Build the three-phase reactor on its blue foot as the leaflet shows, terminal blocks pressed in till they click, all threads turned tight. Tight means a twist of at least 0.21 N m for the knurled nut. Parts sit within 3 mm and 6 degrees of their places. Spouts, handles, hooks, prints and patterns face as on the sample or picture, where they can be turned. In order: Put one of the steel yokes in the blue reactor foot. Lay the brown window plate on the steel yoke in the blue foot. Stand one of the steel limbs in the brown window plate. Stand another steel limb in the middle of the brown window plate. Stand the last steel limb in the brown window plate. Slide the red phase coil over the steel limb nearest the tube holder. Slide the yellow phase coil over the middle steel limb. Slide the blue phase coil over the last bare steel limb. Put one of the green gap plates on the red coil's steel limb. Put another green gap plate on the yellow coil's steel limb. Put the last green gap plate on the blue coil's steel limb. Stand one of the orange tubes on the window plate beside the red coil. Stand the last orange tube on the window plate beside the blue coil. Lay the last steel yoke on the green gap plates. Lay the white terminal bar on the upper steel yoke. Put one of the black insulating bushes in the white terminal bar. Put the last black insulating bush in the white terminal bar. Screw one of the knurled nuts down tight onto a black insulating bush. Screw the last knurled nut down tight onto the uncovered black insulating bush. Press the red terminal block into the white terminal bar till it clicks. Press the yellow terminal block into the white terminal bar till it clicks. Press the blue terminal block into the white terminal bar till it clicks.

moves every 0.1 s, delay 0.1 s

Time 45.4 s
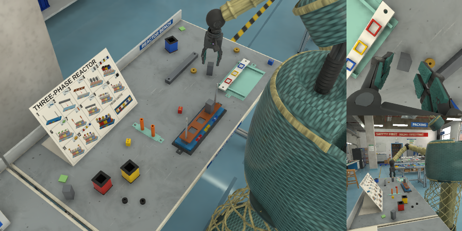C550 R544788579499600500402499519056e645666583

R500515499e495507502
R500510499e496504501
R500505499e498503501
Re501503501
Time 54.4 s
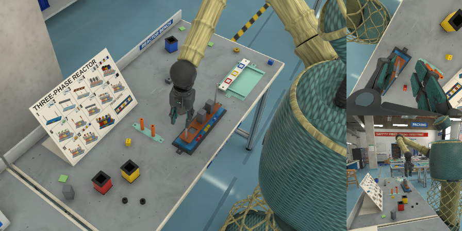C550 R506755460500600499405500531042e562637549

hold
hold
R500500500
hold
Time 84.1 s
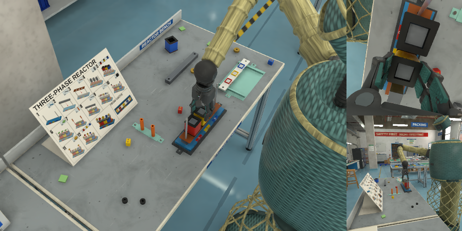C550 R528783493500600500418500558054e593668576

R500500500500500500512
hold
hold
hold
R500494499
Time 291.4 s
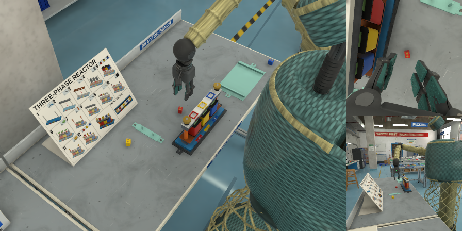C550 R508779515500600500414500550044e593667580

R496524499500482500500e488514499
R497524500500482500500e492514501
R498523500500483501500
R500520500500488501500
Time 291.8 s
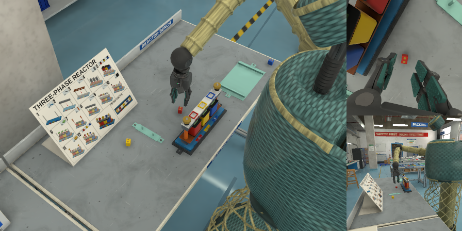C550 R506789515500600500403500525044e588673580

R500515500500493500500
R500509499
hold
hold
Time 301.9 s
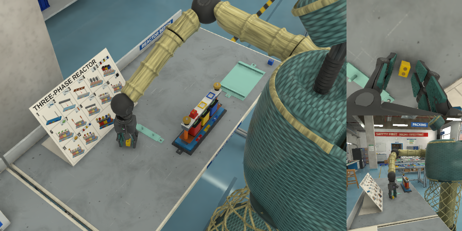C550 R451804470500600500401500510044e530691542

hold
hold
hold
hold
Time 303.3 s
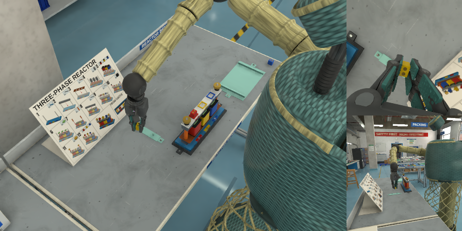C550 R468778475499600500403499526018e545670553

R547475514500508499500e537478524
R548478515500508499500
R548479515500507499500
R549480514500508499500e542481520
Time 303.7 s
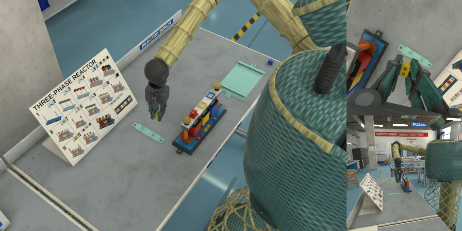C550 R488768481498600500407498536018e561659563

R550480514500508498500e544486521
R550481515499508498500e546486519
R549483515500508499500e547485517
R550487514500508499500e549489517
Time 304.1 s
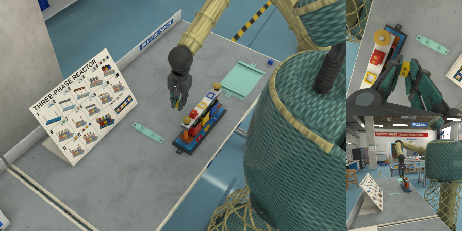C550 R509760487499600500412499547018e581653571

R550494514500508499500e548495516
R547503514500507499500e543501514
R531514509500505499500
R513519504500503499500
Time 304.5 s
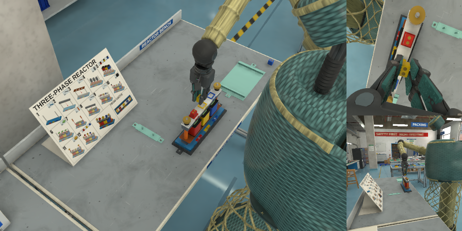C550 R528760493498600500417499556018e599653577

R502514501
R500506500
R501501499500501500500
hold
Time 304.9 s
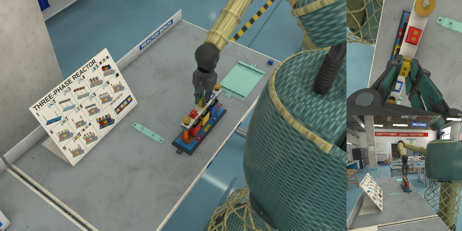C550 R528764493499600500418500557018e598655577

R499499500500500500500
R499499500
R500500499
R500502499
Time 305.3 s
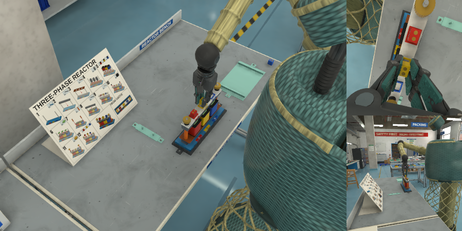C550 R528764493499600500418500557018e598654577

R499504500
R499504500
R500504499
R500504499
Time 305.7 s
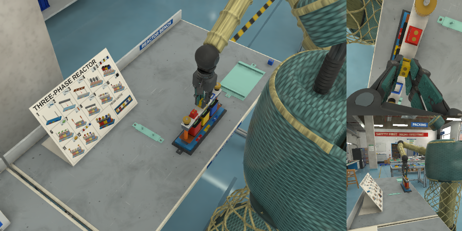C550 R528766493500600500418500557018e597655577

R500503500e499506501
hold
hold
hold
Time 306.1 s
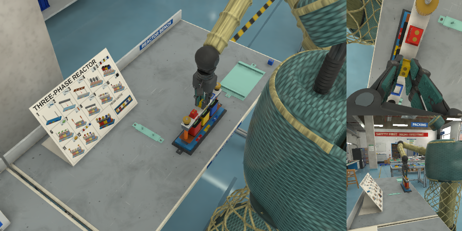C550 R528767493499600500418500557018e596657578

R500503500
R500506500
R500507500
R500509500
R500510500
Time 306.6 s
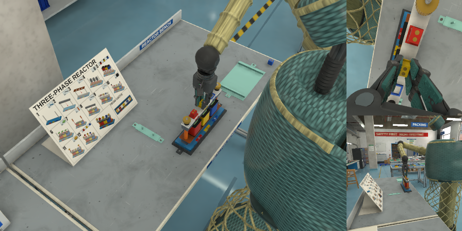C550 R528767493499600500418499557018e596657578

hold
R499507500
R499504500
R499501500
R500499500
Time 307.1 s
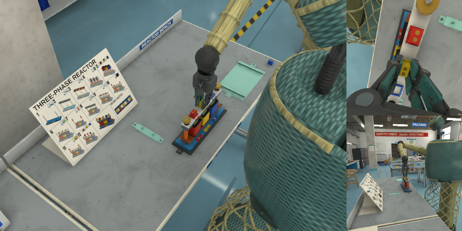C550 R528767493499600500418500557018e596656577

hold
hold
R500500500
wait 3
R500500500500500500513
hold
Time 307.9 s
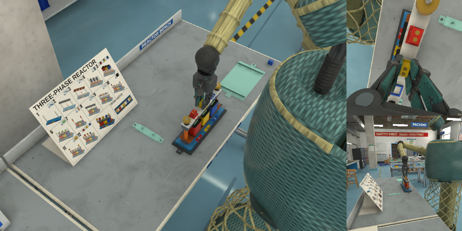C550 R528767493499600500418499557018e596656577

R499499500
hold
R500495499
R500485499500501500500
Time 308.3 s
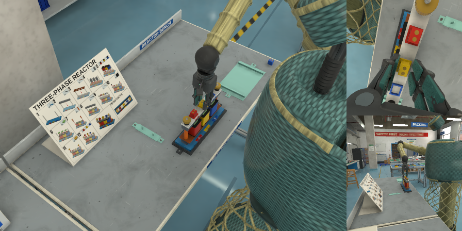C550 R528767493499600500418500557031e596656577

R502474504500503500514e517486499
R506466513500509500500e533485502
R513467526500514500500e547489504
R519480538500516500500e558497508
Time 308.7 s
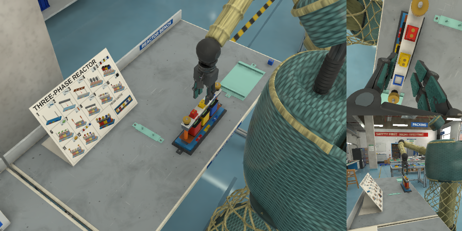C550 R530755497499600500424499565045e610650578

R522494545500516499500e560508510
R523504548500516499500e558515508
R523511547500516499500e555518506
R523515547501516500500e552520504
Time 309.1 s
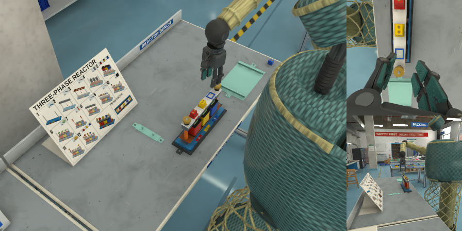C550 R539753517499600499441500581045e636655581

R523516546501516500500e550522502
R525517546501516499500e549523500
R527517545501516499500e547524497
R528517543501516500500e549525495
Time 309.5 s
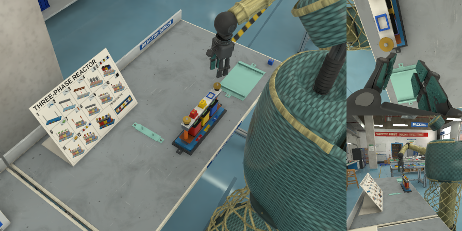C550 R550760537499600500463500593045e658665581

R530517541501517500500e547525492
R532517540501517499500e546525490
R533517539501516499500e547526488
R536518537501516500500e547529485
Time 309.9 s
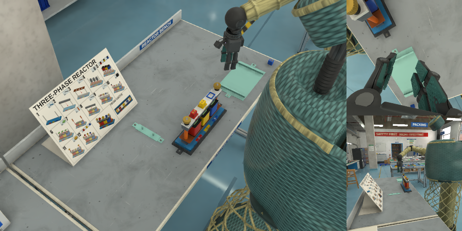C550 R563767555499600500487500599045e679677577

R538517535501516499500e546530483
R539517533500516499500
R540517532501516499500
R542517530501516500500
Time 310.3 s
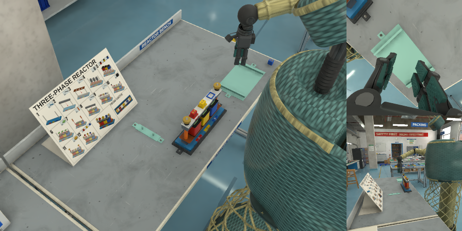C550 R579774570499600499511501599045e699690568

R544517528501516500500
R545517527501516499500
R545517526501516499500
R544517526501517499500
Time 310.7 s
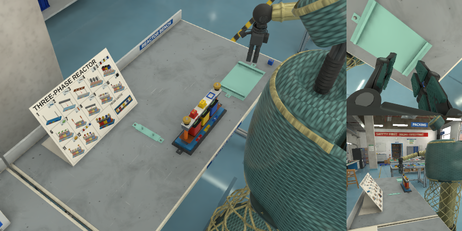C550 R598781582499600500534500594045e717706555

R544518526500517499500
R543520526500516499500
R537520523501514499500
R524520515501509499500
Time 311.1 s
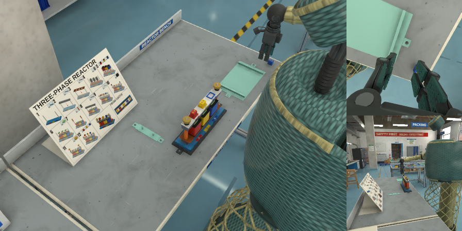C550 R617789594499600499556501583045e727717543

R512516507501505499500
R504508502
hold
hold
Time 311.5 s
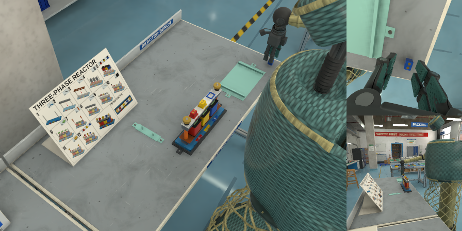C550 R622795597499600500561500579045e728718542

hold
hold
hold
R499499499
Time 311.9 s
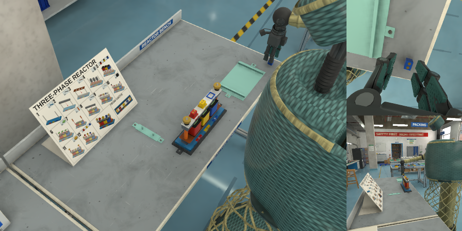C550 R622794597500600501561500579045e728718542

R499499499
hold
hold
R502506502500501500500
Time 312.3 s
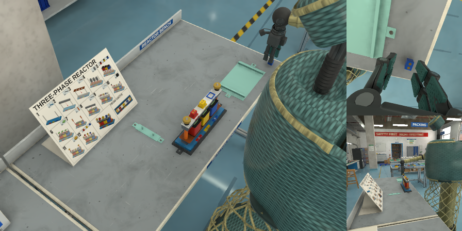C550 R622794596500600501561500579045e728718542

R504511504
R505516505
R504518504
R502515501
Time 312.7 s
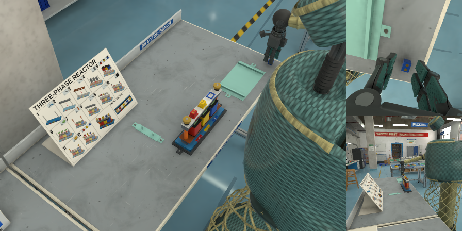C550 R624800598500600500562500578045e727717543

R501510500
R500504500
R499500500
hold
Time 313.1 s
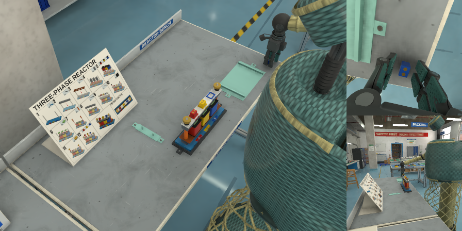C550 R624804599500600500562500578045e727716543

R499499499500500500462
hold
hold
hold
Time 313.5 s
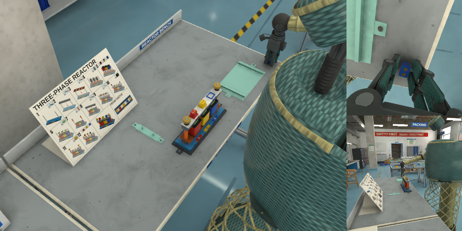C550 R624804599500600500562500578018e727716543

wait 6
R501500500
hold
hold
hold
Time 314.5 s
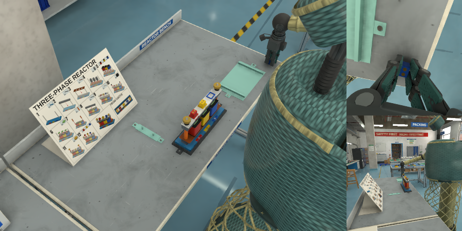C550 R624804599500600500562500578018e727716543

R495490497500498500500
R489480494500495500500
R477475486500490500500
R464475479500485500500
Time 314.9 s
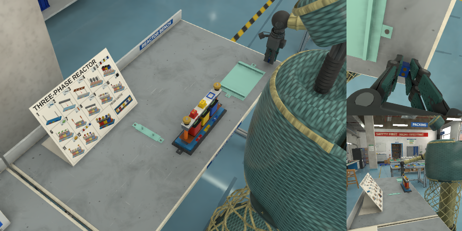C550 R619797596499600500556500583018e726715545

R457476476500483500500
R456477474500483500500
R456477473500483500500
R456478473499483500500
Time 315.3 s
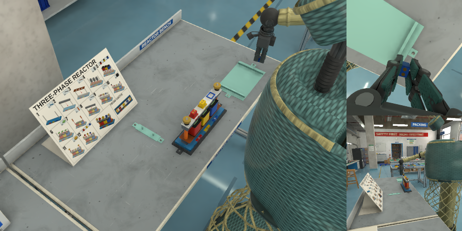C550 R601787585500600501532499595018e715704557

R457479473499483500500
R458480473499483500500
R460480472499483501500
R462479471500483501500
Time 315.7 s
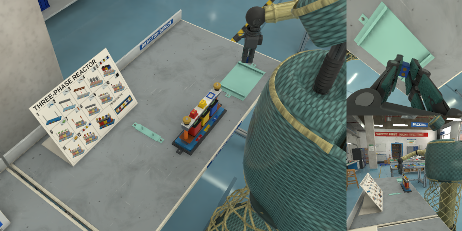C550 R582778573500600500507500600018e699690568

R463479468500483501500
R464478465499483500500
R465478463499483500500
R467478462499483500500e458472513
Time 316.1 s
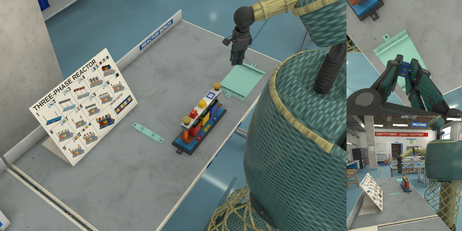C550 R567769559500600501482499598018e681677576

R470478460499483501500e459475510
R472479459499483501500e459475508
R473478458500483501500e457474506
R475479456500483500500e455474504
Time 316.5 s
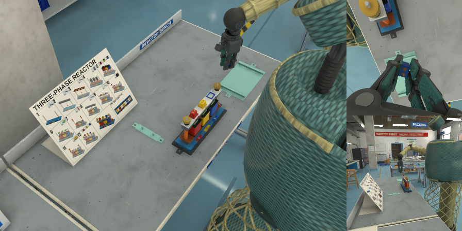C550 R555760541500600501457499590018e662665580

R476480455499482500500e455475502
R476482454499482500500e453476501
R476486454499483501500e449478499
R476493454499483501500e445481497
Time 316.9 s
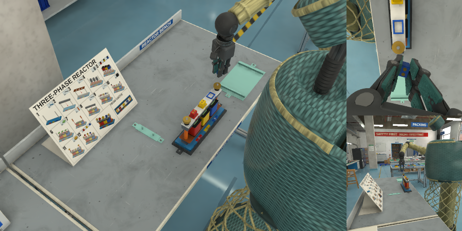C550 R545753521500600501435499576018e641654581

R479509458499483500500e444492499
R483524466499484500500e447503500
R489528481499489501500e465510502
R496525493499493501500e482513503
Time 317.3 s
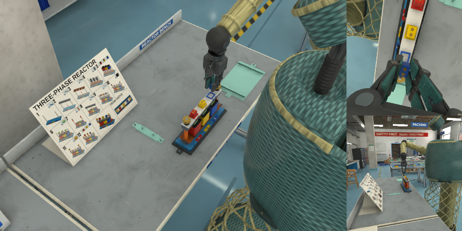C550 R538760507500600501420500560018e619653580

R500514499e494510502
hold
hold
R499500500
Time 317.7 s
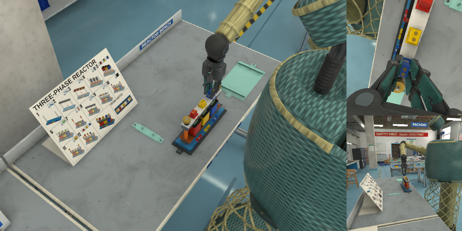C550 R538764506500600500418500557018e618655581

hold
hold
R500500500
R500500500
hold
